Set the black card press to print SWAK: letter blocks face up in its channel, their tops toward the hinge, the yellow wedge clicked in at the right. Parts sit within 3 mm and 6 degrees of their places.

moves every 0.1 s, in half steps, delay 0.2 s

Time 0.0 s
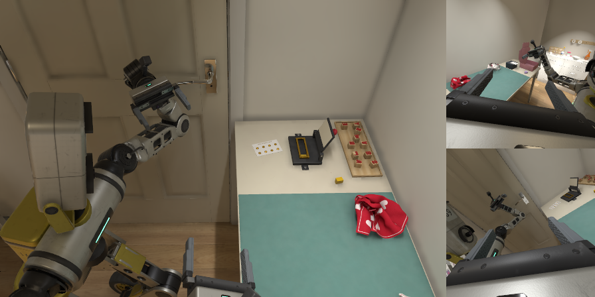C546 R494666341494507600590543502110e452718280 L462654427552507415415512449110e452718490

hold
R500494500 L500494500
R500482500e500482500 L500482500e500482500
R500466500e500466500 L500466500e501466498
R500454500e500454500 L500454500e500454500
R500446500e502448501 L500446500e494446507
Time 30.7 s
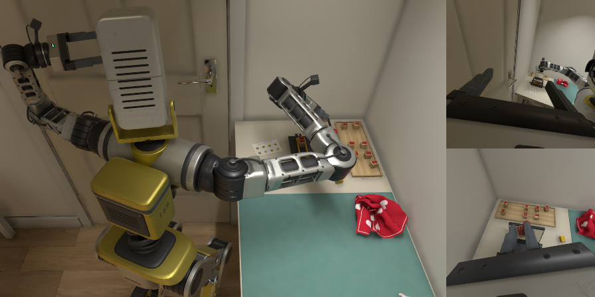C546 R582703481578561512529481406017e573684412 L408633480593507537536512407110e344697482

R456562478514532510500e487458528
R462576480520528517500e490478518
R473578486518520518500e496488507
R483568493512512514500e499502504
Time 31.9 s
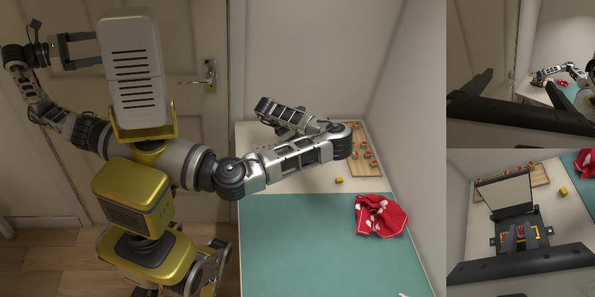C546 R570728476570571500501500400017e572670419 L408633480593507537536512407110e344696483

hold
R499502498
R499506496
R501514496501502498500
R501522498
R500524500500500500500
R500520500
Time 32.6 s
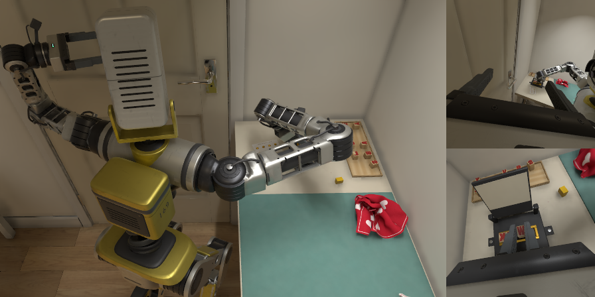C546 R570729475571571500500500400017e572671419 L408633480593507537536512407110e344696483

R500516500
R500514500
R500508500
R500504500
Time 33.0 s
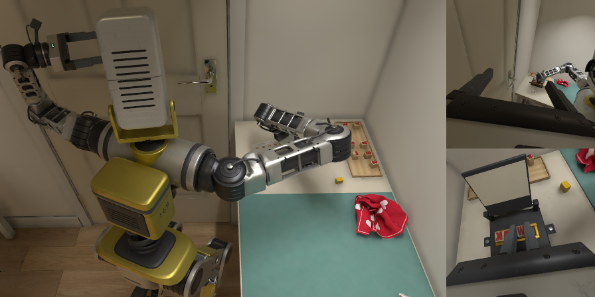C546 R570734475571571500500500400017e571673419 L408633480593507537536512407110e344696483

hold
hold
hold
R500500500500500500510
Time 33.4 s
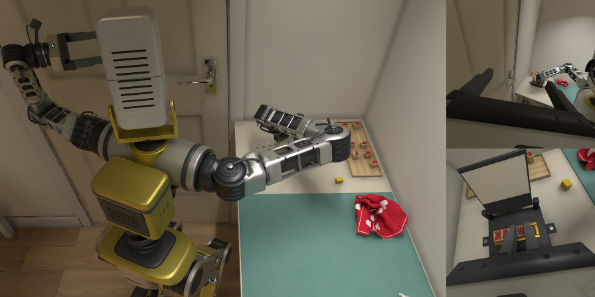C546 R570735475571571500500500400017e571674419 L408633480593507537536512407110e344696483

R500500500500500500506
hold
hold
R500494500
R500486500
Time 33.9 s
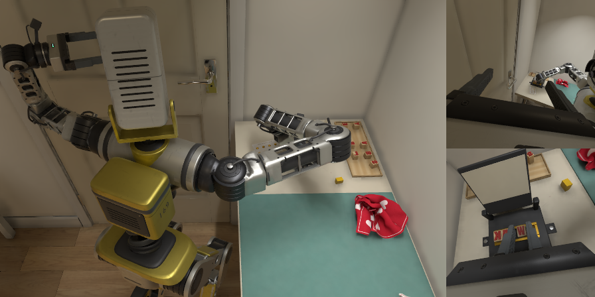C546 R570735475571571500500500400023e571674419 L408633480593507537536512407110e344696483

R501478498
R499478496
R500482487
R499490477
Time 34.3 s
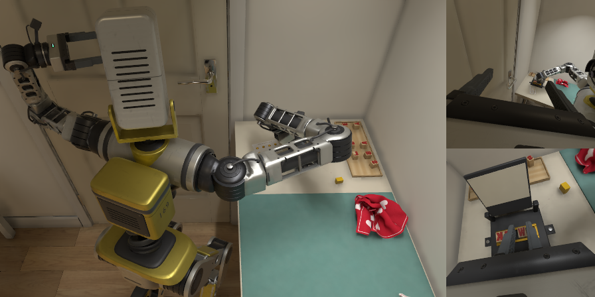C546 R570732475571571500500500400023e572673419 L408633480593507537536512407110e344696483

R500496466
R501502463
R501510469
R501518482e503498490
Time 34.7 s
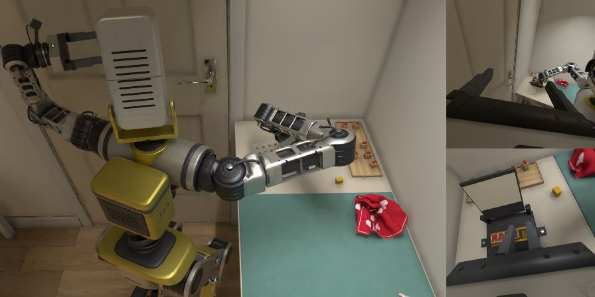C546 R569730469571571500500500400023e573672415 L408633480593507537536512407110e344696483

R500520494e499500502 Le495500494
R499518504
R499514510
R501506519
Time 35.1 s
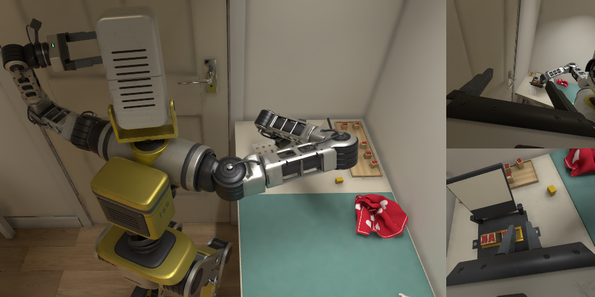C546 R569733466571571500500500400023e574672412 L408633480593507537536512407110e344697483

R499502523
R500500521
R500500515
hold
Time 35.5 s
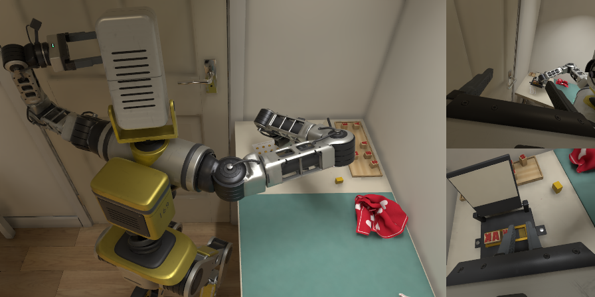C546 R570734469571571500500500400023e573673415 L408633480593507537536512407110e344697482

hold
hold
R501500496
R501496490
R500488492
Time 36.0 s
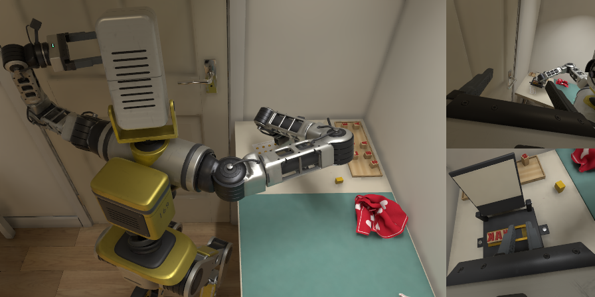C546 R569734471571571500500500400022e572673417 L408633480593507537536512407110e344697482

R499478496498498499500
R504462495494492498500
R509446490487484494507
R515438484476468491500
